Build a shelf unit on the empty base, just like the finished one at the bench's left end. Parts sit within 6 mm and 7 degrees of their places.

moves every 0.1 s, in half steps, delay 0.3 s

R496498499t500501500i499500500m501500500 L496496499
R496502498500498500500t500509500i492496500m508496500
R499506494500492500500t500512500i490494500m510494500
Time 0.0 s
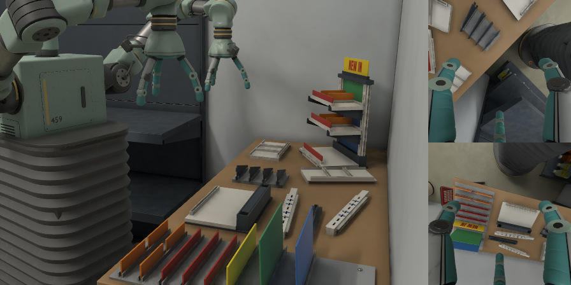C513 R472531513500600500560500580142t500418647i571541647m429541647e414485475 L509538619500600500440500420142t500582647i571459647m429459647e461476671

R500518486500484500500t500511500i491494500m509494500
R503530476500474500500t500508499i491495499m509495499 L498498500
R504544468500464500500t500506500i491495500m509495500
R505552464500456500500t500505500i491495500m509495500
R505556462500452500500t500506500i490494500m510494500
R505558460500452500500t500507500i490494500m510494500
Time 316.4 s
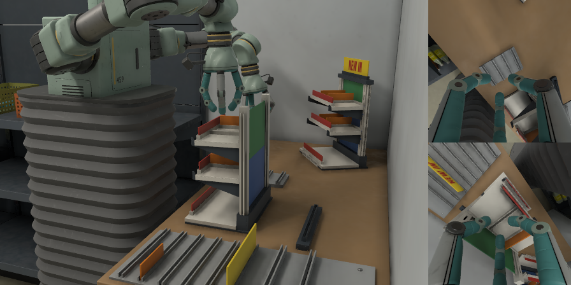C513 R503541522505600500497500600036t500474647i522513647m478514646e464476460 L538567615517598493592481467036t500526647i523487646m477487646e511501687

R434560401498450502500
R436568399498450502500
R440572400498450502500
R442578400499450504500
R446580400499450504500
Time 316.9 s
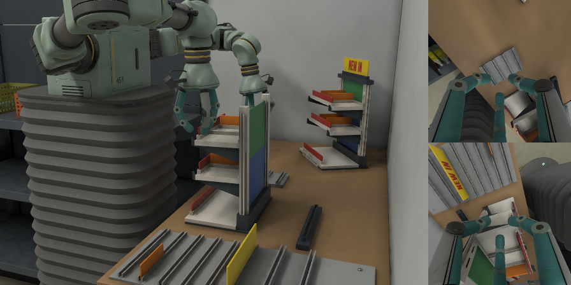C513 R490551502503600501462500593036t500474647i522513647m478514646e444482444 L538567615517598493592481467036t500526647i523487646m477487646e511502687

R448586403500448502500
R450590405498448502500e419542472
R451594409498448500500e426540478
R451598413498450502500e436546484
R454598420498452502500e441554486
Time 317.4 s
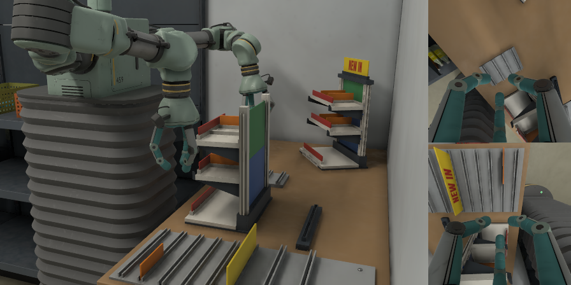C513 R480566483501600502435499576036t500474647i522513647m478514646e429491436 L538567615517598493592481467036t500526647i523487646m477487646e511502687

R455596428498454502500e449554489
R463580441498462500500
R471558458498470500500
R481534475500482500500
hold
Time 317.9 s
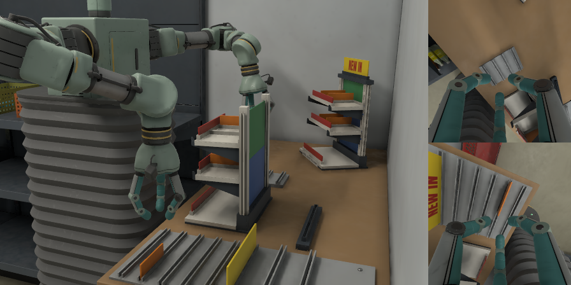C513 R470589464499600501411499545036t500474647i522513647m478514646e412503432 L538567615517598493592481467036t500526647i523487646m477487646e511501687

R496504498
hold
hold
hold
hold
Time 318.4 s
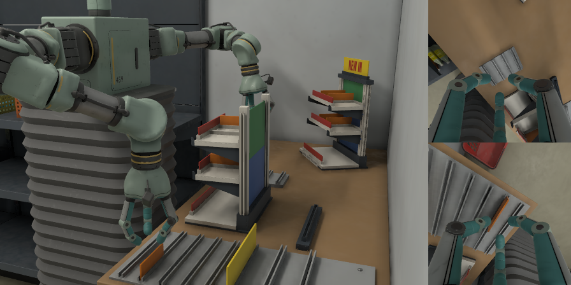C513 R467595460499600501407499536036t500474647i522513647m478514646e410504432 L538567615517598493592481467036t500526647i523487646m477487646e511501687

hold
hold
R500496502
R501496504
hold
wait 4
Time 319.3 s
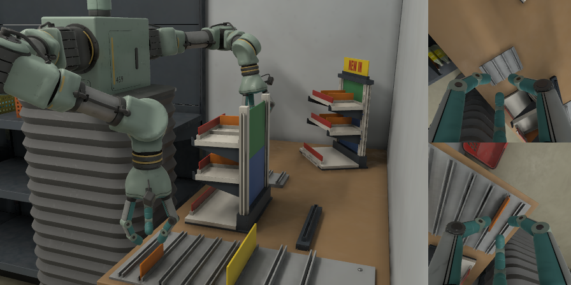C513 R467595460499600501407499536036t500474647i522513647m478514646e411504432 L538567615517598493592481467036t500526647i523487646m477487646e511501687

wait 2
R498506500t500505500i495498500m503497501
R498516502498500500500
R498532502t500505500i495497500m503497500
R498544502t500505500i495497500m505497500
R498548500t500505500i496497500m505497500
R498544500t500505500i495497500
R498534502t500505500i495497500m505497500
R498522502t500505500i495497500m505497500
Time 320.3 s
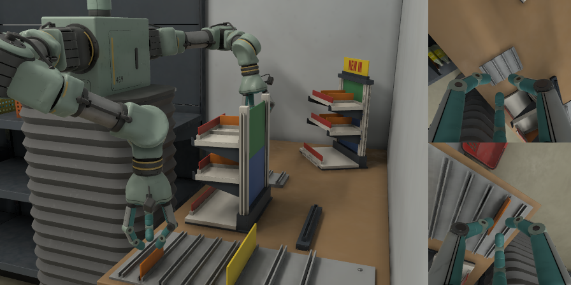C513 R467600460499600500407499536025t500480647i517510647m481511647e412506432 L538567615517598493592481467036t500526647i523487646m477487646e511501687

Rt500505500i495497500m505497500
R498504500t500505500i495497500m505497500
Rt500501500i497498500m505497500
Ri500500499m506497499
Rt500499499m506496499
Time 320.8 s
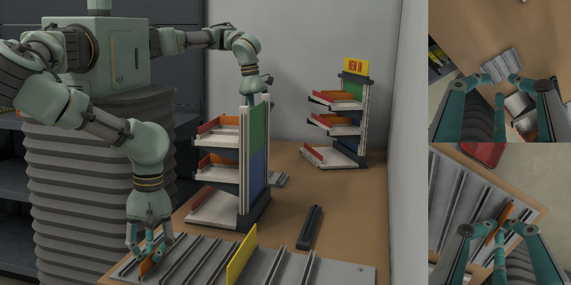C513 R467607460499600500407499536009t500487647i510506647m488506647e415510433 L538567615517598493592481467036t500526647i523487646m477487646e511501687

Rt500511495i488492493m511493493
Rt500520489i477486484m519488484
R500496502t500526485i471483477m525484477
R500488502t500524485
R500478502
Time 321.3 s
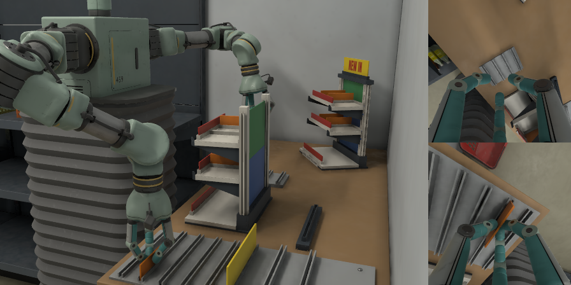C513 R467607460499600500407499536002t500489646i507504646m494504647e415510433 L538567615517598493592481467036t500526647i523487646m477487646e511501687

R498460502
R499444504500502498500
R504426515500508500500t500522486m526484477
R513416528500516500500
R522406547500526500500
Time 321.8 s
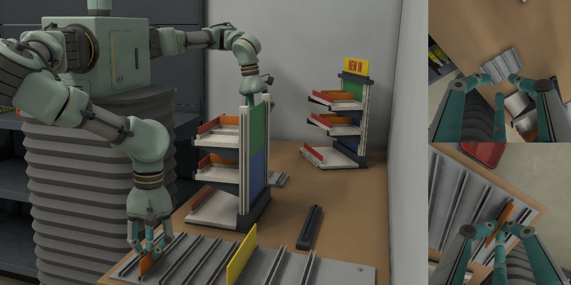C513 R467605460499600500407499536000t500490646i505504645m495504646e414509432 L538567615517598493592481467036t500526647i523487646m477487646e511501687

R530404562500534500500
R537402575502540500500
R540404580502544500500
R540404582500548500500e575456516
R540408580500548500500e578456520
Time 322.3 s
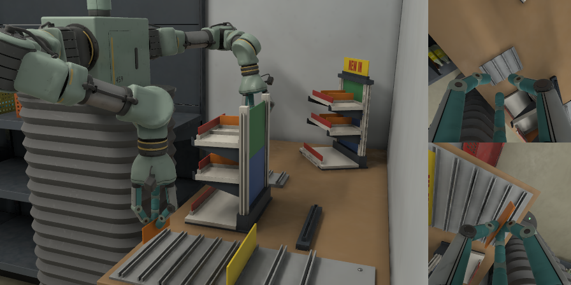C513 R471586468500600500413500550000t500490646i505504645m495504646e416502433 L538566615517598493592481467036t500526647i523487646m477487646e511501687

R540410578498548500500e583452527
R540414578500548500500
R540416578498548500500
R540418578498548500500
R540420580498546502500
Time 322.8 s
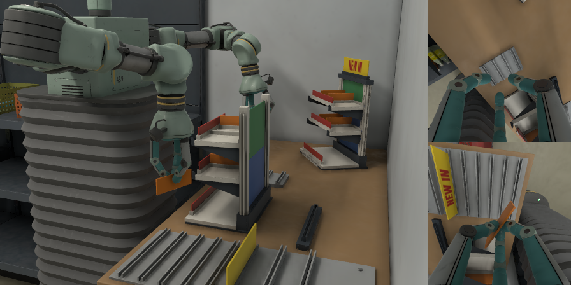C513 R479569482500600500432500573000t500490646i505504645m495504646e428495436 L538567615517598493592481467036t500526647i523487646m477487646e511501687

R542424580498546502500
R542428582500548502500
R544434582500548502500
R544444580500548502500
R545454576500548502500
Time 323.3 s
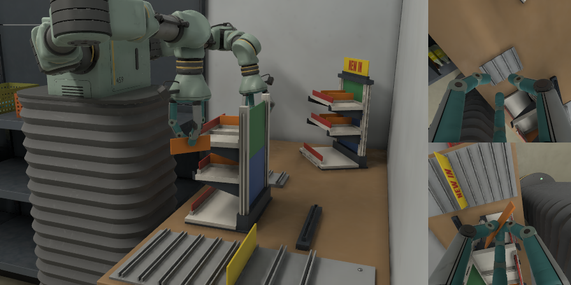C513 R489551500499600498463501593000t500490646i505504645m495504646e449484446 L538567615517598493592481467036t500526647i523487646m477487646e511502687

R545468574500548502500
R545480570502548502500
R546496564502546502500
R545508558502546502500
R542518552502544502500e549520545
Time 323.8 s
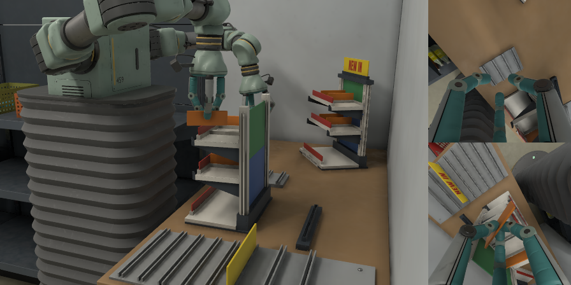C513 R497541515497600498494502600000t500490646i505504645m495504646e462480457 L538567615517598493592481467036t500526647i523487646m477487646e511502687

R539522545502540500500e541520540
R530520534502532500500
R519516523502522500500
R509508511
hold
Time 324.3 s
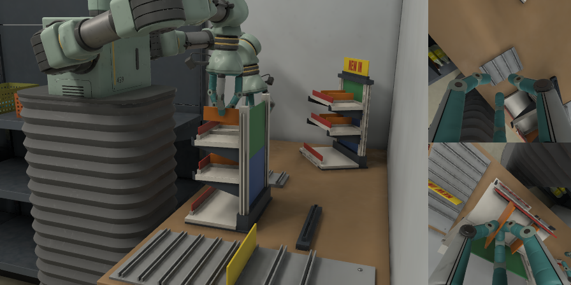C513 R508543529495600501528501596000t500490646i505504645m495504646e475483469 L539567615517598493592481467036t500526647i523487646m477487646e511501687

hold
hold
hold
hold
R498498498
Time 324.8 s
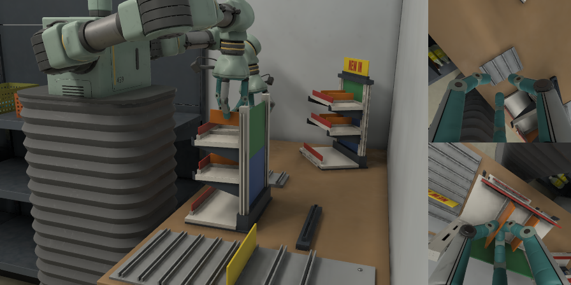C513 R510545531494600502535500594000t500490646i505504645m495504646e476484470 L538567615517598493592481467036t500526647i523487646m477487646e511501687

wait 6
R494498497
hold
hold
hold
hold
hold
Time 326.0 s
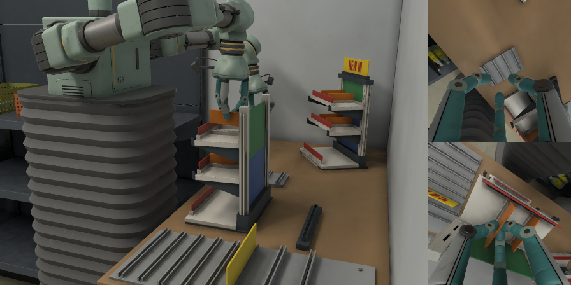C513 R510545531494600502535500594000t500490646i505504645m495504646e476484470 L538567615517598493592481467036t500526647i523487646m477487646e511501687

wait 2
R496506499
R496514499500498502500
R496520499
R498520500
R500514498
R502508496500500498500
R500506498497500492500
R496506499496500487500
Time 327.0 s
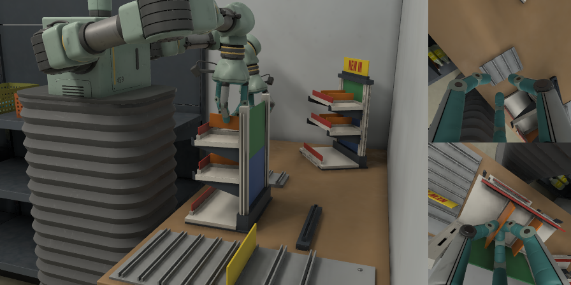C513 R510548531493600502534501594000t500490646i505504645m495504646e476486470 L538567615517598493592481467036t500526647i523487646m477487646e511501687

R494508501494500485500
R494508501496500487500
R496506499
R498506498
R498502498
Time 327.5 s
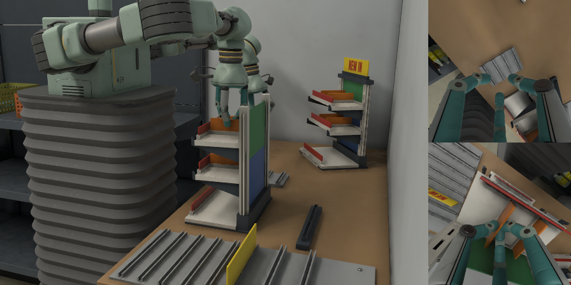C513 R510551530499600500534501594000t500490646i505504645m495504646e476487469 L538567615517598493592481467036t500526647i523487646m477487646e511501687

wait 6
Rt500512494i486491490m514491490
Rt500501500i499500500m501500500
Rt500498500i501501500m499501500
Rt500497500i502501500m498501500
Rt500497499i503501499m497501499
Rt500492500i508503500m492504500
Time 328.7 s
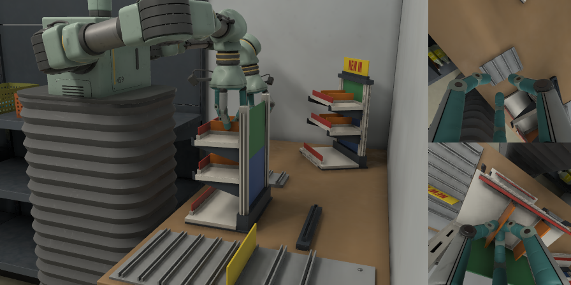C513 R510552530502600498534501594001t500490646i506505646m494505646e476487469 L538567615517598493592481467036t500526647i523487646m477487646e511501687

Rm492504500
Rt500496500i507503501
Rm496501500
hold
R496494499
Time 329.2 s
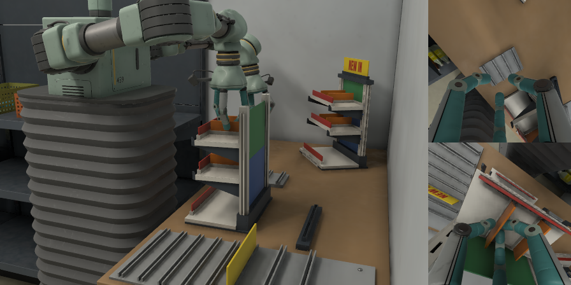C513 R510552530502600498534501594016t500482646i512508646m487508646e476488469 L538567615517598493592481467036t500526647i523487646m477487646e511501687

R496490499i501500500
R496480499
R496468499
R496458499
R496452499
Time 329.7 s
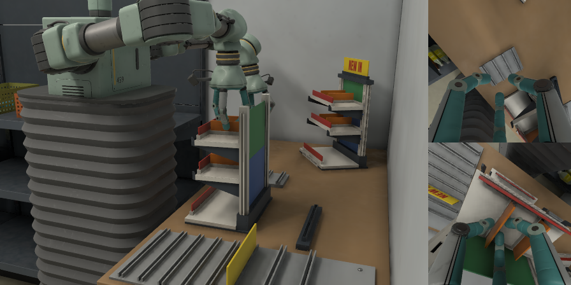C513 R510552530502600498534501594022t500481646i516510646m484509646e476487469 L538567615517598493592481467036t500526647i523487646m477487646e511501687

R496456499
R496466499
R498478500
hold
R496494499
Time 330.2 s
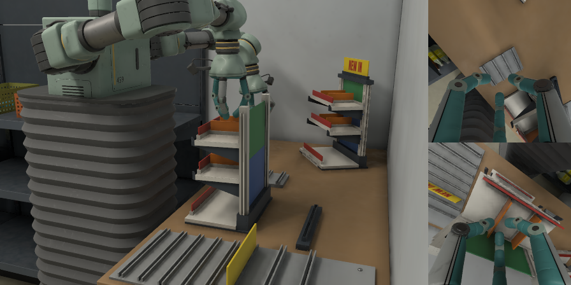C513 R510544531502600499534501594022t500481646i516510646m484509646e475482470 L538567615517598493592481467036t500526647i523487646m477487646e511501687

hold
hold
hold
R489500489500496500500t500495500i504502500m496503500
R479504475500492500500t500487500i512507500m488507500
R462510451498486500500t500479500i518510500m482511500
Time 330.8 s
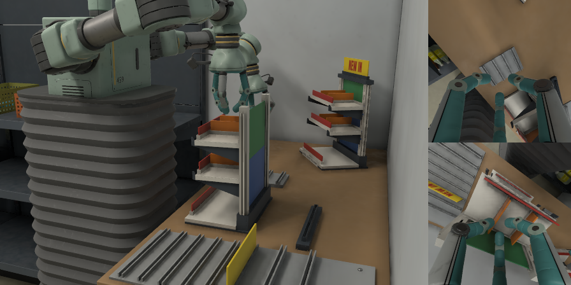C513 R510542531502600498534501594022t500481646i516510646m484509646e475481470 L538567615517598493592481467036t500526647i523487646m477487646e511501687

R448518431498480500500i516509500m484509500
R437524407498472500500
R435530393498468500500
R438534383498468500500
R447538380496468501500
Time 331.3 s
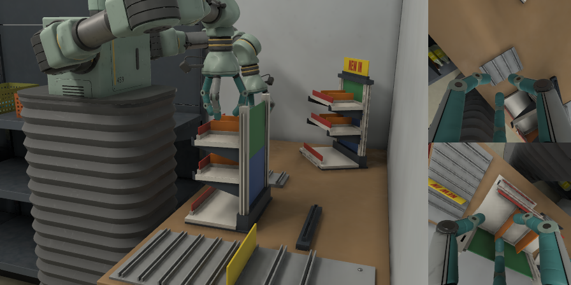C513 R504544523502600498526502596061t500461646i533519647m467519647e470481464 L538567615517598493592481467036t500526647i523487646m477487646e511501687

R455542377496470501500
R463544376498470502500
R468548375498472502500
R472552375500474502500e407530454
R473558378500474502500e414526463
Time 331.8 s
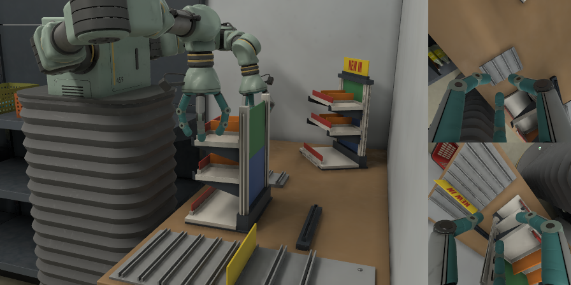C513 R493552499503600497504503600066t500459646i536520647m464521646e451486447 L538567615517598493592481467036t500526647i523487646m477487646e511502687

R475560380500474502500e417530467
R475562380500474500500e425532474
R477564380500474500500
R477564382500474502500
R479566382500472502500
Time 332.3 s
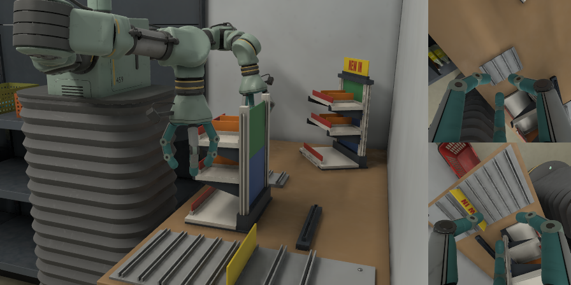C513 R488563473502600498484503599066t500459646i536520647m464521646e431492437 L538567615517598493592481467036t500526647i523487646m477487646e511501687

R479566382500472502500
R481564383502474500500
R482560389502476500500
R485554399502478500500
R488542422500482500500
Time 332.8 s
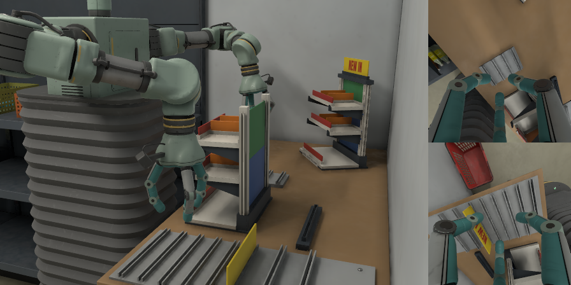C513 R484579446501600499464501593066t500459646i536520647m464521646e417500433 L538567615517598493592481467036t500526647i523487646m477487646e511501687

R491528446500486500500
R496514471
hold
hold
hold
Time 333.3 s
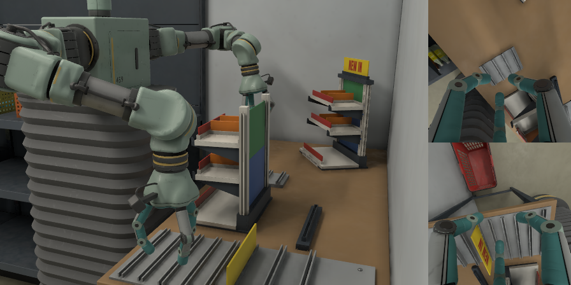C513 R481588431500600501453500588066t500459646i536520647m464521646e415504433 L538567614517598493592481467036t500526647i523487646m477487646e511501687

hold
hold
R499496504
hold
R499496504
R499496504
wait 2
